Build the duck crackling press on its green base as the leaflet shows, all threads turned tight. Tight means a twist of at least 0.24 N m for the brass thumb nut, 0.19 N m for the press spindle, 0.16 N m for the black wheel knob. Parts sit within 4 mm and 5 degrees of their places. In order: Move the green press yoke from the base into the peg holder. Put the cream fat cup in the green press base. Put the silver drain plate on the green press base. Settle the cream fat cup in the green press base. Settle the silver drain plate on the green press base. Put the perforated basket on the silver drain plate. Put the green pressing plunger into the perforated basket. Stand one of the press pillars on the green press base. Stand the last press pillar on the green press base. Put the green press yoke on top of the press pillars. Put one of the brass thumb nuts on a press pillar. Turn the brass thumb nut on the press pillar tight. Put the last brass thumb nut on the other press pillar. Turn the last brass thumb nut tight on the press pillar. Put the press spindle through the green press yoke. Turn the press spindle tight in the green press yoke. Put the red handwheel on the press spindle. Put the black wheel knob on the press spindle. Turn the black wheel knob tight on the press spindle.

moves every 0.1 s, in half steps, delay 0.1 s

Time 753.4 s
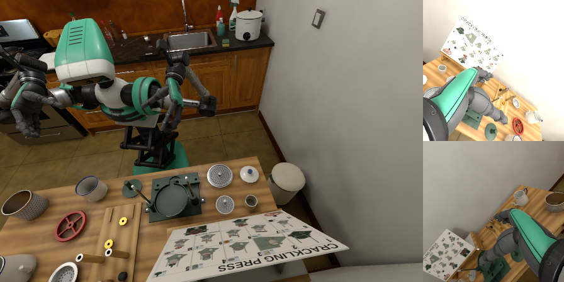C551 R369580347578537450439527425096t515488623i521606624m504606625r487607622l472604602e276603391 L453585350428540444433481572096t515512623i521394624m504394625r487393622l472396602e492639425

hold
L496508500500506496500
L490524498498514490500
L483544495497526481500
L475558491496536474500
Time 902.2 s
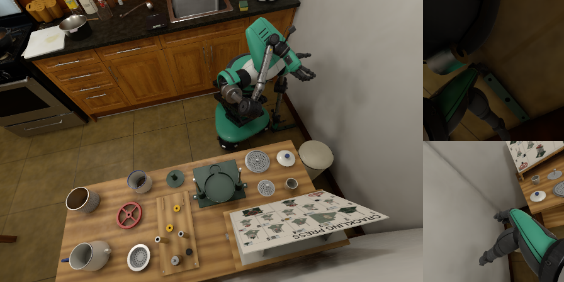C560 R610667446592537510500527404096t515488623i521606624m504606625r487607622l472604602e535699411 L645924531577561515560421512096t515536607i521370607m504370608r487369604l469375583e618792536

B501503500
B501503500
B501504500
B501504500
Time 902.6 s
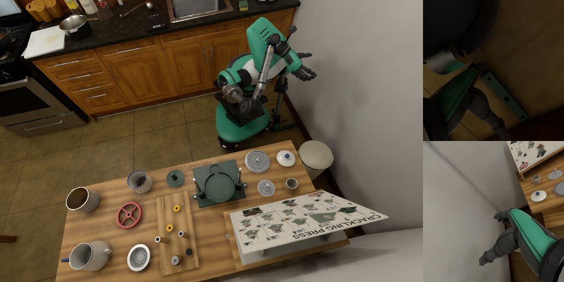C560 R611667446592537510500527404096t515488623i521606624m504606625r487607622l472604602e536699411 L647924532577561515560421512096t515536607i521370607m504370608r487369604l469375583e619792536

B501505500
B501505500
B501505500
B501505500
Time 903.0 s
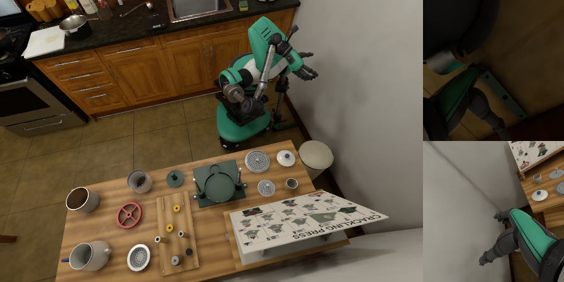C560 R613667446592537510500527404096t515488623i521606624m504606625r487607622l472604602e538699411 L648924532577562515560421512096t515536607i521370607m504369608r487369604l469375583e621792537

B501506500
Lm500501501 B501506500
Li501502501 B501505500
B501504500
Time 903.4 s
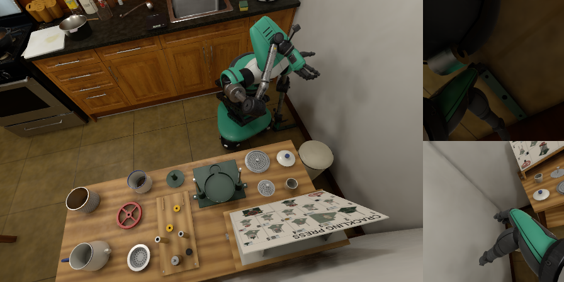C560 R615667447592537510500527404096t515488623i521606624m504606625r487607622l472604602e540699412 L650924533577562515561421512096t515536607i521369606m504368607r487369604l469375583e624792538

B501504500
Lm500502502 B501504500
B501503500
Li500502502m500503502 B501503500
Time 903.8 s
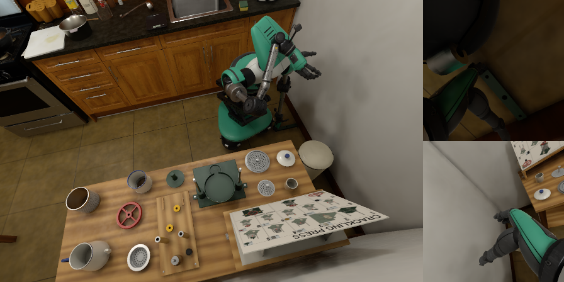C560 R617667448592537510500527404096t515488623i521606624m504606625r487607622l472604602e542699413 L652924533577562515561421512096t515536607i521370606m504369608r487369604l469375583e625792538

hold
hold
hold
hold
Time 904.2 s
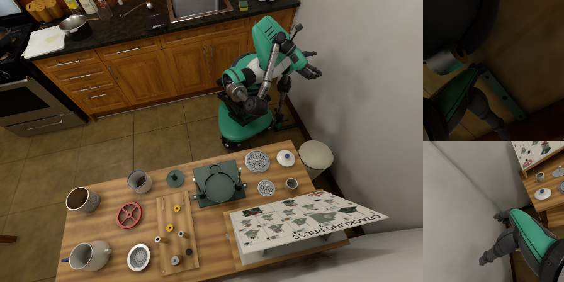C560 R617667448592537510500527404096t515488623i521606624m504606625r487607622l472604602e542699413 L653924533577562515561421512096t515536607i521371608m504370609r487369604l469375583e626792538

Lm500502500
Li499501500
Lm500501500
hold
Li500500499
Li500499500
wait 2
L504500502
L509500505m500500501
